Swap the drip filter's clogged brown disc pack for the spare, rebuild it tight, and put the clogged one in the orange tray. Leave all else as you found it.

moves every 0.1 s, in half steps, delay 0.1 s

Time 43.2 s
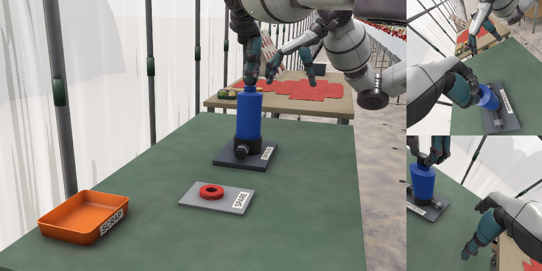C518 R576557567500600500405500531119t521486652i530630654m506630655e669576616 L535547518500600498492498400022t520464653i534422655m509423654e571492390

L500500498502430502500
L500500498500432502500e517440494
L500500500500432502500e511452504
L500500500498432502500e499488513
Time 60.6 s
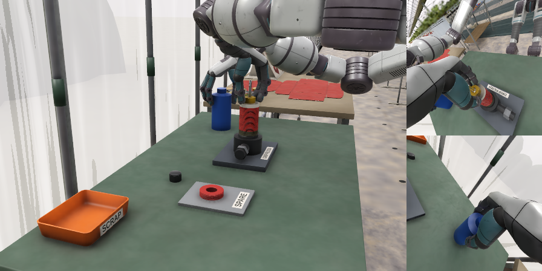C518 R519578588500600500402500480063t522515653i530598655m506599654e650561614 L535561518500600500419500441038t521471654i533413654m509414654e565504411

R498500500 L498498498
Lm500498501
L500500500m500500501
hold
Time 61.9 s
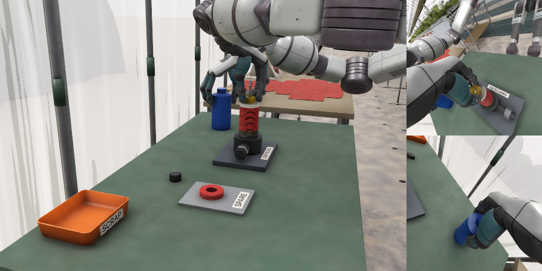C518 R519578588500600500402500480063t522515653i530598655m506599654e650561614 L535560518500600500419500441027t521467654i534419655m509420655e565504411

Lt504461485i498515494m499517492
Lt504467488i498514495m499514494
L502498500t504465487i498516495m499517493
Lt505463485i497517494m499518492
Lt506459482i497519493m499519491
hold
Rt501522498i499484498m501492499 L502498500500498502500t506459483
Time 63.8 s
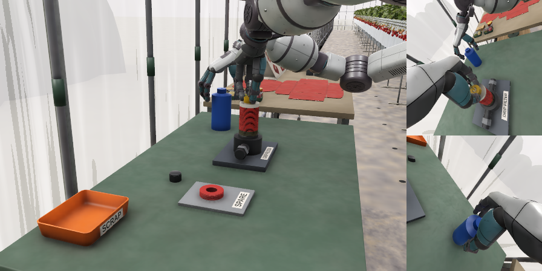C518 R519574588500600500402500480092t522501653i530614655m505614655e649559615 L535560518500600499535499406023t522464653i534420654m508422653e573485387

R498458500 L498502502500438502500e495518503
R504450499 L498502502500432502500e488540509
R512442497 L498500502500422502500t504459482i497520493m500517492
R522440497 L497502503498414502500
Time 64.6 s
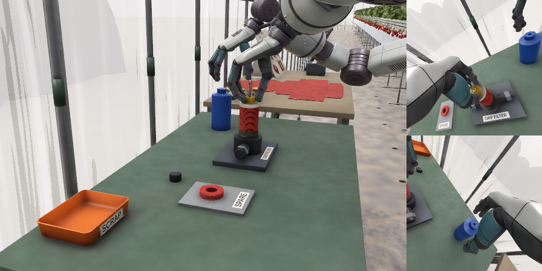C518 R530556586499600501402499480094t522500653i530615655m505615655e651554619 L535560518501600501600499494022t521464653i534420654m508422653e569485400

R514500497 L495500503497394503500e485496614
L496500501496396501500e495476616
R498502500 L496502501496396501500e513430622
L496500499496394501500e524418624
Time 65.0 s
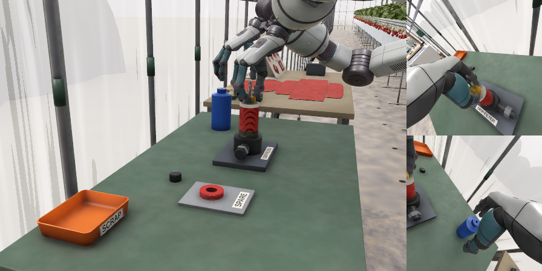C518 R532556586500600501402500480094t522500653i530615655m505615655e654554621 L535560518501600501577499564022t520464653i534420654m508422653e566482422

L496500499496394501500e524440609
L496500499496402501500t504472491i497513496m500512496e521466592
L496498499498422500500t501493498i499503499m500503499e512488561
L497500497498452500500t500501500i500499500m500500499
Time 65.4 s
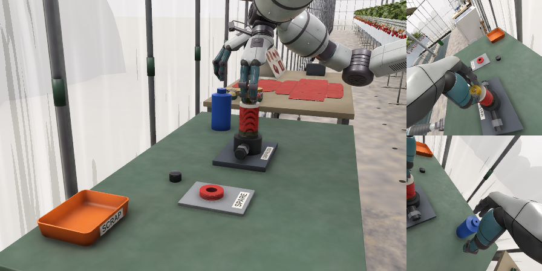C518 R532556586500600500402500480094t522500653i530615655m505615655e654554621 L535560519500600500515500599023t519464653i534420654m508421654e571469444

L497500497498492500500m500500499
L498500498498532500500t501500500i500499500m500499500
L498500498500572498500i500499500m500499500e505474468
L500502498500598498500t501502499i500496500m500497500
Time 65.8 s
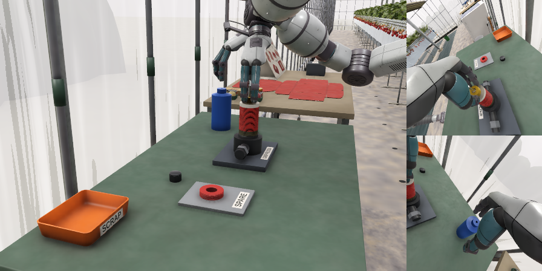C518 R532556586500600500402500480094t522500653i530615655m505615655e654554621 L535560518499600500518500598028t519467653i534419654m508419654e571469446

L501500496500610500500t501506499i500493500m500492500e508462426
L502500498500614500500t502506500m501492501e501484405
L502498498500614500500i500497501m501496501e494512382
L500502498502612500500t501500501
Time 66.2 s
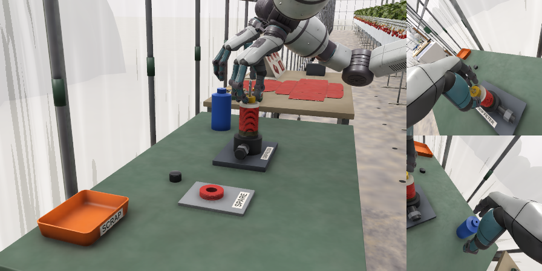C518 R532556586500600500402500480094t522500653i530615655m505615655e653554621 L535560518500600499583501556041t521473652i534412654m508412654e572463432

L498500498502612498500e506514372
L500500498502610498500i499500500
L502500500502604500500e514522388
L502502498504598499500
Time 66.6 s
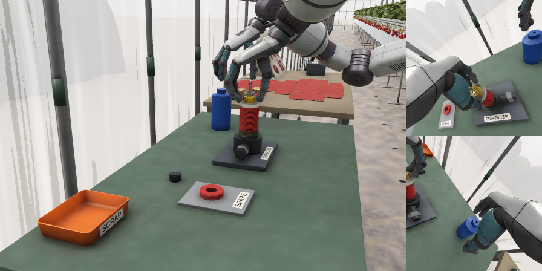C518 R532556586500600500402500480094t522500653i530615655m505615655e654554621 L535560518500600498598500479040t521472653i534412655m509412655e573467407

L498500498503586497500e512524426
L496498499503572497500
L498500500502566498500e506516464
L500502500502564498500
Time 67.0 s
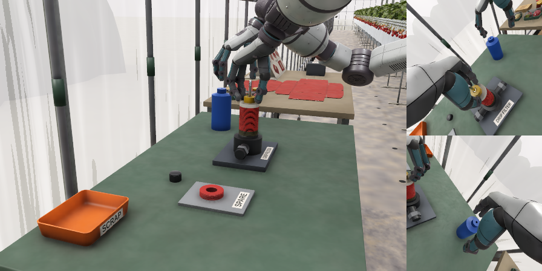C518 R532556585500600500402500480094t522500653i530615655m505615655e654554621 L535560518499600499569499428040t521472653i533412655m509412655e575471393

L498500500502562498500
L498500502503560497500e488570476
L498500502503560497500e483598479
L498502498502562498500e479618488
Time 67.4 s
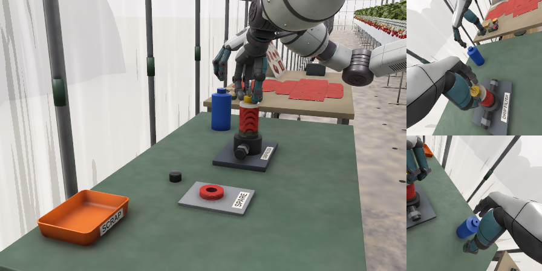C518 R532556586500600500402500480094t522500653i530615655m505615655e654554621 L535560518499600499531500405040t521472653i533412655m509412655e574479388

L500500498500568498500e479610509
L500500500500572498500
L500502502502576498500e478554550
L500500502499584496500
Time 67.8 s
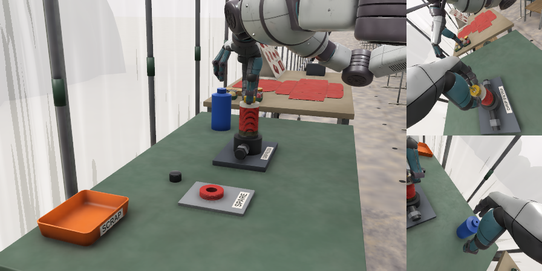C518 R532556585500600500402500480094t522500653i530615655m505615655e653554621 L535560518499600500482499402040t521472653i533412655m509412655e570500389

L500500502499588496500t500498500i500502500m500502500e476530583
L500502502500576498500t500495500i500505500m500505500
L498500502500556498500t500491500i500509500m500509500
L502500500498532498500t500489500i500510500m500507500
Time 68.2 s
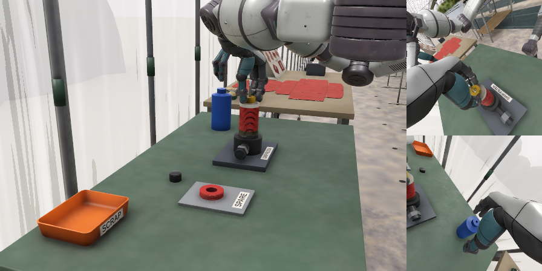C518 R532556586500600500402500480094t522500653i530615655m505615655e654554621 L535560518499600501432500426034t521469653i533415655m509415655e566507403

L502498500t500496500i500505500m500505500
Lt500499499i500502499m500501499
Lt502484495i499509497m500507497
Lt503469489i498515495m499514494
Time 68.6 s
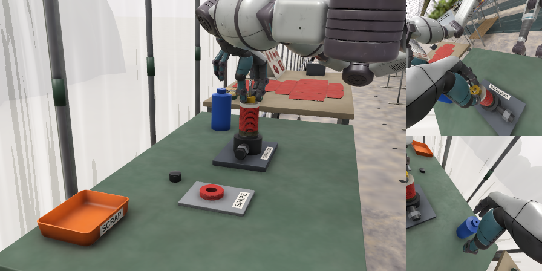C518 R532556586500600500402500480094t522500653i530615655m505615655e654554621 L535560518500600500426499433027t521467654i534420655m509420655e565508407

Rt500499500i499503500m500494499 Lt505461485i497519493m499517492
Rt500495500i496507500m500472490 Lt504463486
Rt500490500i493511499m502446464 Li497520494m500517493
Rt500488499i493511498m503449446
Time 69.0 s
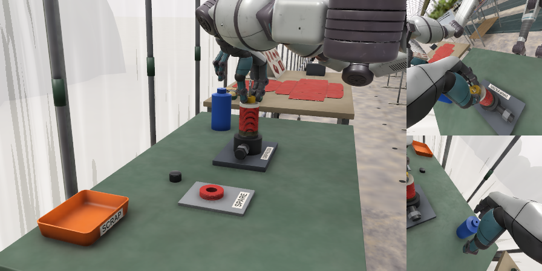C518 R532556586500600500402500480093t522499653i529619655m505605652e654554621 L535560518500600500426499433023t521464653i534421654m508422654e565508407

hold
Rt500496499m501492477
Rm500497491
Rm500500494
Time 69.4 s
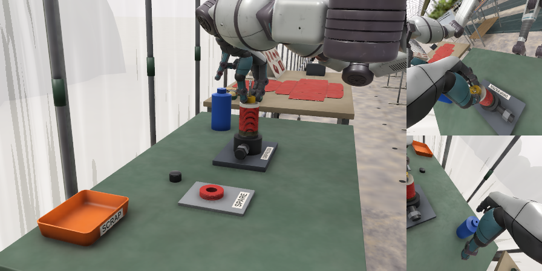C518 R532556586500600500402500480084t522487652i522628653m508554599e654554621 L535560518500600500426500433023t521465653i534421655m509422654e565508407

Lt505464486i497518493m499516493
Re508476517 Lt504467488i497516494m499514494
Re516452533 Lt504469489m499513494
Re518442537 Lt504471490i497515495m499513495e500494500
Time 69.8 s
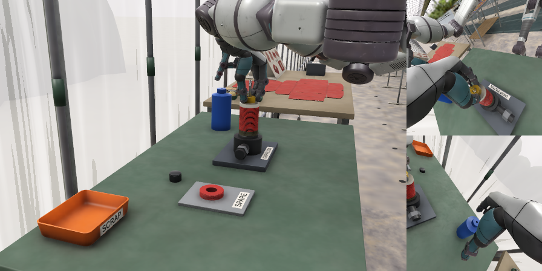C518 R532556586500600501402500480085t521486652i522628653m508554593e654552622 L535560518500600500426500433023t521465653i534421655m509422654e565508407

Re518442533
R500498500e517438531
Re516442527
Re513440524
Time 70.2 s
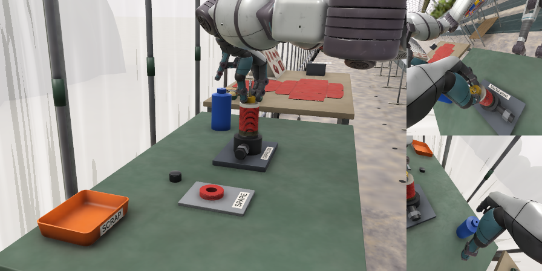C518 R532556586500600501402500480085t521486652i522628653m508554593e658540629 L535560518500600500426499433023t521465653i534421655m509422654e565507407

Re515444521
Re512444518
Re512444516
Re511444514
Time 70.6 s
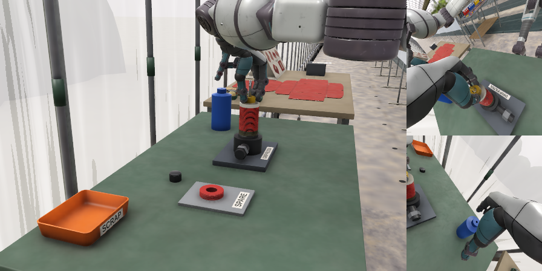C518 R532556586500600501402500480085t521486652i522628653m508554593e660528633 L535560518500600500426499433023t521465653i534421655m509422654e565507407

hold
hold
Re502494502
hold
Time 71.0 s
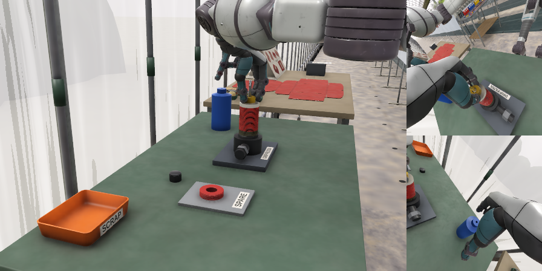C518 R532556585500600500402500480085t521486652i522628653m508554593e661520635 L535560518500600500426499433023t521465653i534421655m509422654e565507407

hold
hold
R505498493494502501500t500507502i499497501 L500498500500484500500
R511500485490506500500t500510501i499494501 L502500500500464500500
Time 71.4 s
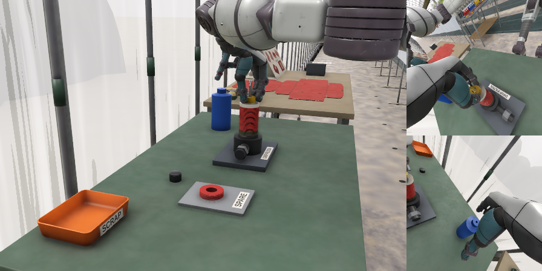C518 R532556585500600500402500480084t521486652i522628653m508554593e662519635 L535560518500600499427499432023t521465653i534421655m509422654e565507407

R519500475482510500500t500513501i499491501 L502500500500438500500t504472491i498515495m499512495e513484440
R523500466478512501500t500511500i500490500 L502500500500416500500
R523500466476512501500t500510500i500490500 L502500500500412502500
R522500469476512503500t500505500i500490500 L502500500502420502500e523456438
